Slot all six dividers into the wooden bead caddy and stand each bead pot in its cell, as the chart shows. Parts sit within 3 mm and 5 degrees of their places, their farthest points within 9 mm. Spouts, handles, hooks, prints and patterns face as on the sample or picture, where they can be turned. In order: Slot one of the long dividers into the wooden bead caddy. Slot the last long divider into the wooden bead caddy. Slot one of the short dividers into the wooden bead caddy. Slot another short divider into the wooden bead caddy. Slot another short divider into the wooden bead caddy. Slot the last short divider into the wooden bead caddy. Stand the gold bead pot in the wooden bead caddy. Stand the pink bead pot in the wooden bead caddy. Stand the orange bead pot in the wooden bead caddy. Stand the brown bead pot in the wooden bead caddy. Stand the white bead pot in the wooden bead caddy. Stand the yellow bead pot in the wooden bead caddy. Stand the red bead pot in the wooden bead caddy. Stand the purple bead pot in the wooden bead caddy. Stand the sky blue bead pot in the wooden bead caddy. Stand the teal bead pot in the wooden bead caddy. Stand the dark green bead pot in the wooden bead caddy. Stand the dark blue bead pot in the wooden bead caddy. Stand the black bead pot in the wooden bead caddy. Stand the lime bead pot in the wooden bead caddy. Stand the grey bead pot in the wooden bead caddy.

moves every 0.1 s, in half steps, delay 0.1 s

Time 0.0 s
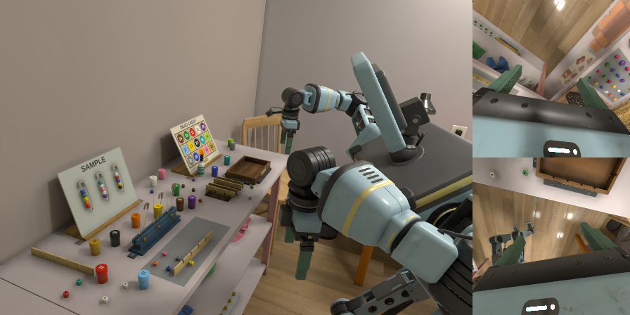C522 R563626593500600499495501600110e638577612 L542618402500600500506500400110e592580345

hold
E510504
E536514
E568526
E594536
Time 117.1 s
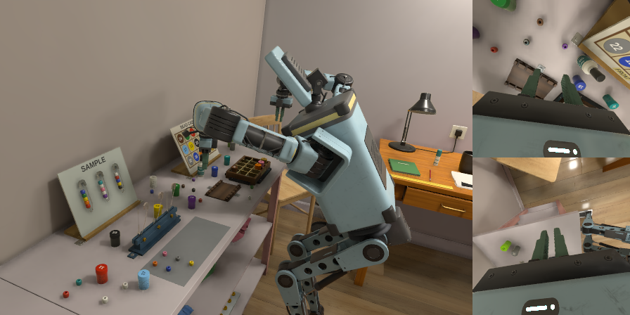C522 R568627700500600500592500461013e645572706 L477648579500600499496501600042e496579506

L386504465500450500500
L385504471500452502500
L384504478498458502500
L389508481498464502500
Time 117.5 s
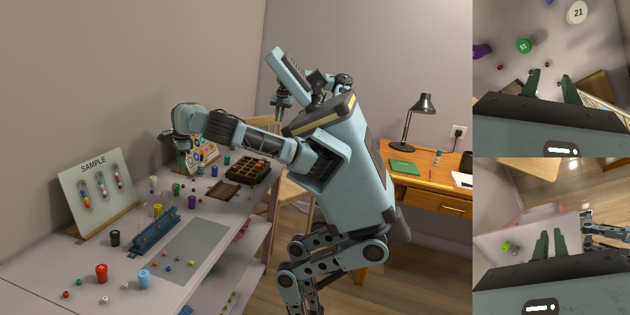C522 R568627700500600500592500461013e645573706 L453648571501600500460500592042e495583507

L406512486500472502500
L423514491500480502500
L448514495500488502500
L471516499
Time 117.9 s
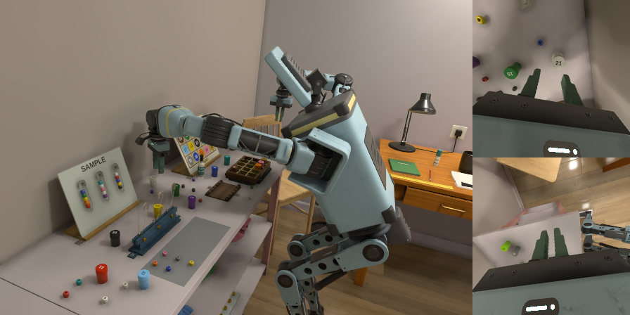C522 R568627700500600500592500461013e645572706 L432650567501600500441501581042e492590519

L488512500
hold
hold
hold
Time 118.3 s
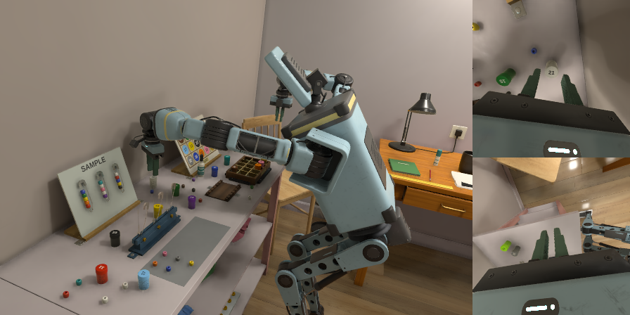C522 R568627700500600500592500461013e645573706 L429653567500600500439500579042e492593523

L500520502500504500500
L500538502500506500500
L500542500500506500500
L498532500
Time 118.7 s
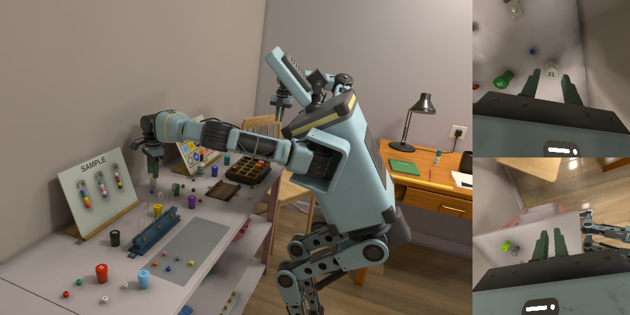C522 R568627700500600500592500461013e645573706 L429657567500600500441500581042e492595523

L500518500
hold
L500500500
L500500500500500500483
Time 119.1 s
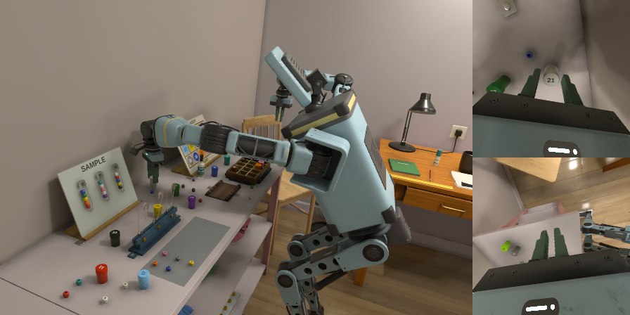C522 R568627700500600500592500461013e645573706 L429661567500600500442500582042e492597523

hold
hold
L500500500
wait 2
L500482500500500500504
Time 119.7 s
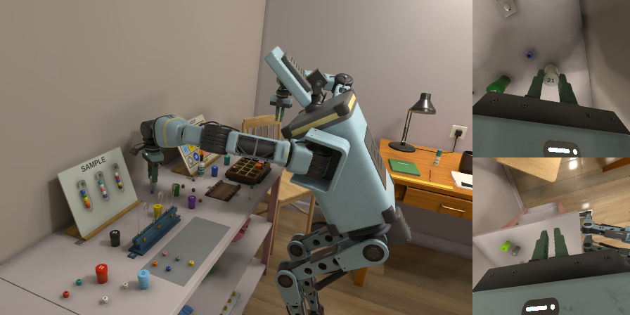C522 R568627700500600500592500461013e645573706 L429661567500600500442500582029e492597523

L502458502500502500500
L511430506500508500500
L529414513500516500500
L557414524500524500500e511434470
